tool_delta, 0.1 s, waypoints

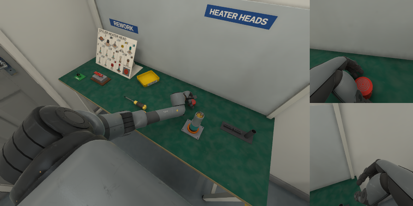R 577 404 157, -24 75 62, 93 1 36, 5, tips 17 31 124, 25 62 125, 6 44 75, -13 40 67. L 258 690 549, 58 82 -3, -6 1 -100, 70, tips 17 -4 124, 27 -90 125, 6 -90 125, -13 -40 66. Base. Head 35 52. Camera 716, 0 79 61, 100 0 0

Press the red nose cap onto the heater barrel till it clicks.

R500500500500499500501t500500500i500501500m500500499r500500499 L499500502501501500501t500500500i500500500m500500500r500499499 B500500500 E496499
